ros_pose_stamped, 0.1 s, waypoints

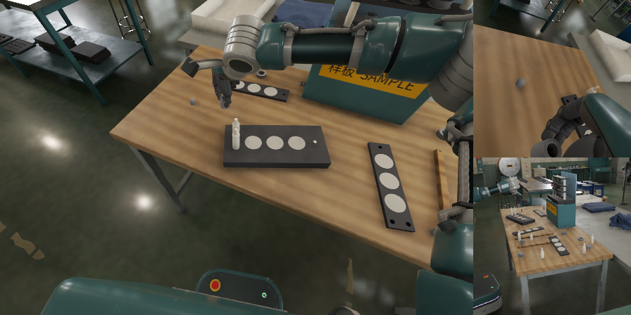R 561 120 119, 0 -1 -100, 86 51 -1, 19, tips 16 30 124, 23 64 125, 6 65 125, -10 41 57, -21 41 52. Base. Camera 124 10 504, 54 9 -84, 17 -99 0
pose: {position: {x: 0.5611, y: 0.1205, z: 0.1187}, orientation: {x: 0.493, y: 0.870, z: -0.005, w: 0.003}}
gripper: {position: 0.0192}
thumb: {thumb_x: 0.0155, thumb_y: 0.0304, thumb_z: 0.1239}
index: {index_x: 0.0233, index_y: 0.0639, index_z: 0.1248}
middle: {middle_x: 0.0057, middle_y: 0.0652, middle_z: 0.1250}
ring: {ring_x: -0.0095, ring_y: 0.0411, ring_z: 0.0574}
little: {little_x: -0.0213, little_y: 0.0406, little_z: 0.0521}
base: {forward: 0.0000, left: 0.0000, turn_left: 0.000}

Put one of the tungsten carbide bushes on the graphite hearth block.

pose: {position: {x: 0.5383, y: 0.0760, z: 0.1387}, orientation: {x: 0.500, y: 0.866, z: -0.007, w: 0.002}}
gripper: {position: 0.0052}
thumb: {thumb_x: 0.0165, thumb_y: 0.0450, thumb_z: 0.1190}
index: {index_x: 0.0224, index_y: 0.0575, index_z: 0.1229}
middle: {middle_x: 0.0055, middle_y: 0.0580, middle_z: 0.1223}
ring: {ring_x: -0.0096, ring_y: 0.0412, ring_z: 0.0572}
little: {little_x: -0.0210, little_y: 0.0406, little_z: 0.0520}
base: {forward: 0.0000, left: -0.0004, turn_left: 0.000}
